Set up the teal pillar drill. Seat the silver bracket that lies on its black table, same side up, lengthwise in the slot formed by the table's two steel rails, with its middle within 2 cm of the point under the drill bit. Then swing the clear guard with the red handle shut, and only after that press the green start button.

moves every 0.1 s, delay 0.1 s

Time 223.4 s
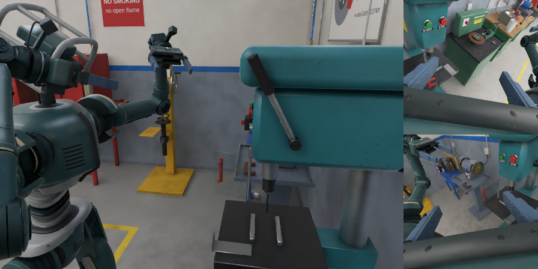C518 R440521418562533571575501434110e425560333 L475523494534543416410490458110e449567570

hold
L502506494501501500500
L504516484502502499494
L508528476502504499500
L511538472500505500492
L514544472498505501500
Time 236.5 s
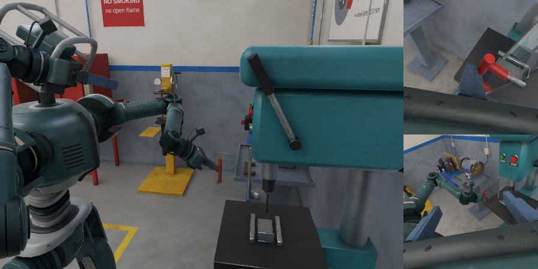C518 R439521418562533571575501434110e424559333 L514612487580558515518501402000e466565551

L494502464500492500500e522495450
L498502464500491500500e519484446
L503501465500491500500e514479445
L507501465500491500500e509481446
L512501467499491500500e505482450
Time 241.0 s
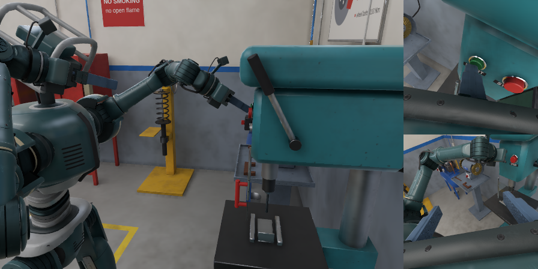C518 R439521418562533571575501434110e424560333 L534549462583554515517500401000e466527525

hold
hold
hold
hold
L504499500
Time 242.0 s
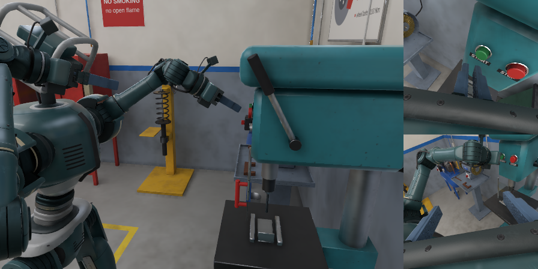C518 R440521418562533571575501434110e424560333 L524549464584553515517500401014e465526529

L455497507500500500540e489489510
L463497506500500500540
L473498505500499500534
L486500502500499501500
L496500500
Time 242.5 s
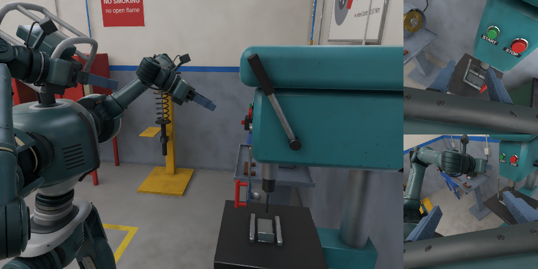C518 R440521418562533571575501434110e424560333 L506547466584552515517500401059e460522533

hold
hold
hold
hold
hold
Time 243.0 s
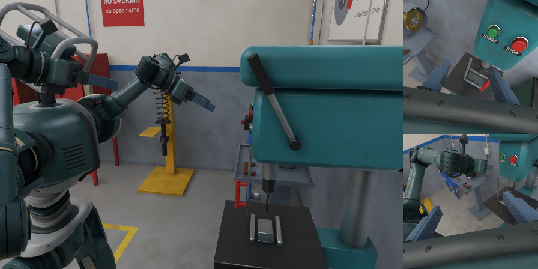C518 R440521418562533571575501434110e424560333 L505547466583553515517500402070e460522533

hold
hold
hold
hold
hold
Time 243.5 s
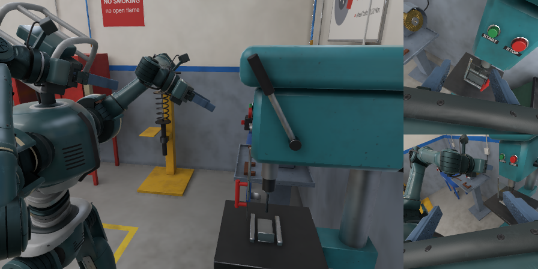C518 R440521418562533571575501434110e424559333 L505547466583553515517500402070e460522533

hold
hold
hold
hold
hold
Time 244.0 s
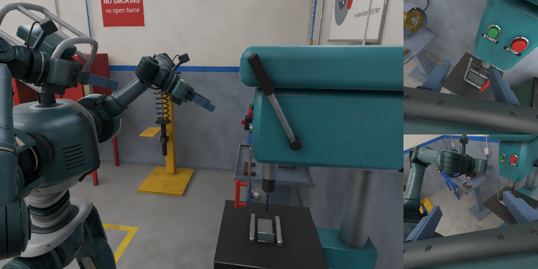C518 R440521418562533571575501434110e424560333 L505547466583553515517500402070e460522533

hold
hold
hold
hold
hold
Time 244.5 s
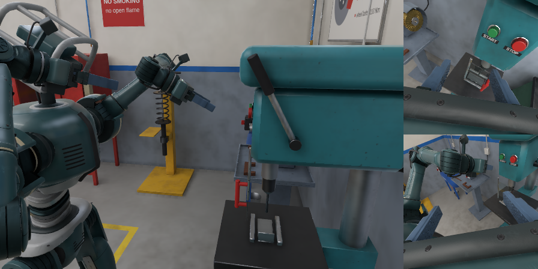C518 R440521418562533571575501434110e424560333 L505547466583553515517500402070e460522533

hold
hold
hold
hold
hold
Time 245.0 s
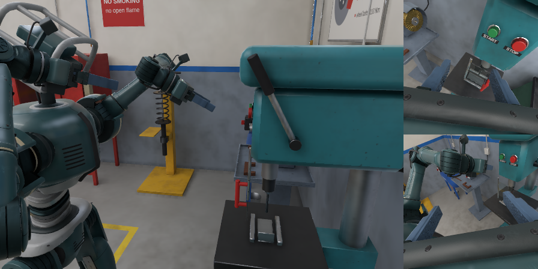C518 R440521418562533571575501434110e424560333 L505547466583553515517500402070e460522533

done
